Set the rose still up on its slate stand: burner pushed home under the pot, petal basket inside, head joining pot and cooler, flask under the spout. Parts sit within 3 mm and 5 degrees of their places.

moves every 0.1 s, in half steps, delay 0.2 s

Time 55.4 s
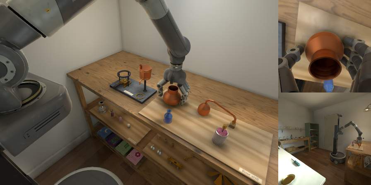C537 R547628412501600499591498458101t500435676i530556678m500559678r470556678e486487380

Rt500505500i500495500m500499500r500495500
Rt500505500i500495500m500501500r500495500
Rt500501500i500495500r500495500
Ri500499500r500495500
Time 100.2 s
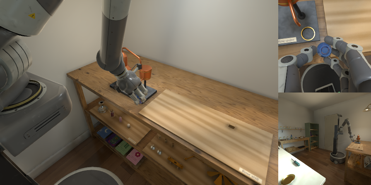C537 R496620403537589525563496423035t500469676i530507679m500527678r470508676e491471346

R528510552
R531506536t500508498m500494499r500499500
R522504525i500494498e508512505
R511502513e508510499
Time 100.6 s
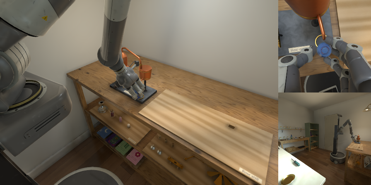C537 R499622417537589525563495423035t500469676i530507679m500527678r470508676e491474355

R504500504t500506498i500495498m500495498e502504500
hold
hold
R498504500
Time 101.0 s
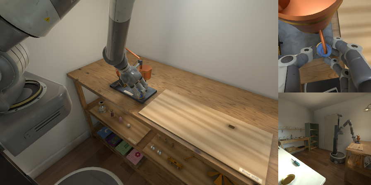C537 R501623419537589525563496423035t500469676i530507679m500527678r470507677e492476355

R498510500498500498500
R498512500
R500512500
R500506498500502500500
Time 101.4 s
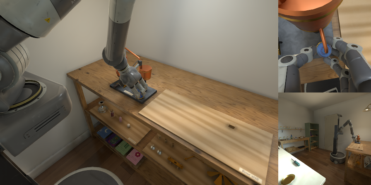C537 R500624419538589525563495423035t500469676i530507679m500527678r470507677e492477357

hold
R500500500
hold
Rt500505499i500497499m500497499
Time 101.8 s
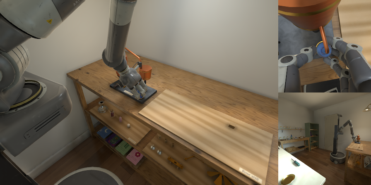C537 R500626419538589524563495422035t500469676i530507679m500527678r470507677e493478357

Rt500502500i500499500m500499500
Rt500499500i500501500m500501500r500501500
Rt500498500i500502500m500502500r500503500
Rt500496500i500503500m500503500r500504500
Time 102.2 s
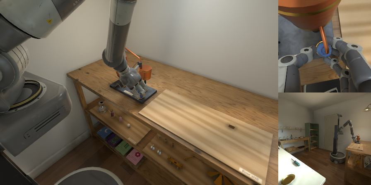C537 R500626419538589524563495422036t500468676i530508679m500528678r470507677e493478357

Rt500495500i500504500m500504500r500505500
Rt500488500i500522500m500512500r500519501
Ri500534498r500520501
Rt500494500i500525499m500506500r500521501
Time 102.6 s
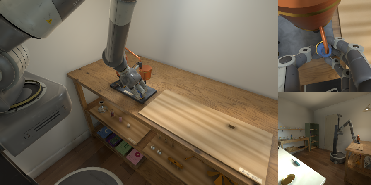C537 R501626419538589524563495422047t500463676i530514679m500533678r470514677e493478357

Rt500500499i500512499m500499500r500514501
Rt500503500m500498500
Rt500503500i500499500
Rr500502500
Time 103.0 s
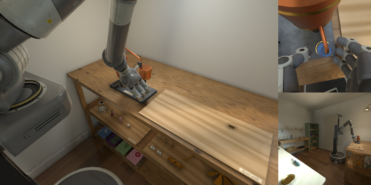C537 R501626419538589524563495422057t500458676i530538678m500538678r470535678e493478357

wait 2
R489492489t500492500i500509500m500509500r500509500
R478482475t500487500i500513500m500513500r500513500
R467466460r500512500
R461454453e469448464
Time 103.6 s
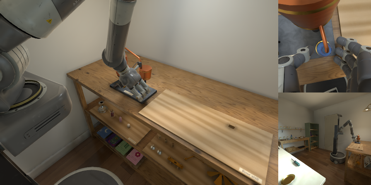C537 R499625417538589524563495422061t500457676i530541678m500541678r470541678e492476356

R461438453e451434459
R465428456
R472426468
R483450483
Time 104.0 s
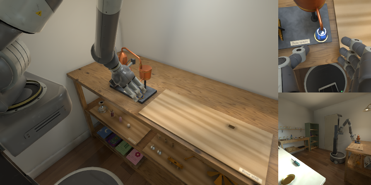C537 R491613407538589524563495422079t500448676i530550678m500550678r470550678e480461347

R496480496
hold
hold
hold
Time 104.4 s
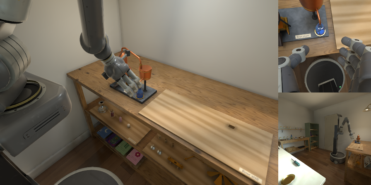C537 R488604404538589524563495422080t500447676i530550678m500550678r470550678e472454345

hold
hold
hold
hold
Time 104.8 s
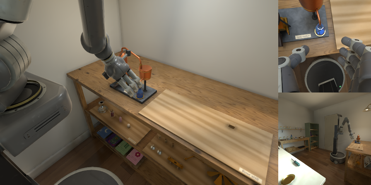C537 R488604404538589524563495422080t500447676i530550678m500550678r470550678e472454345

hold
hold
hold
hold
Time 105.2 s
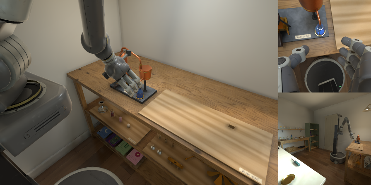C537 R488604404538589524563495422080t500447676i530550678m500550678r470550678e472454345

hold
hold
hold
hold
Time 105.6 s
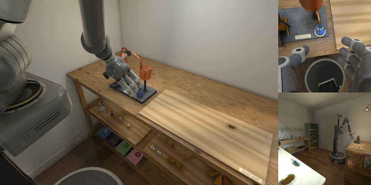C537 R488604404538589524563495422080t500447676i530550678m500550678r470550678e472454345

done
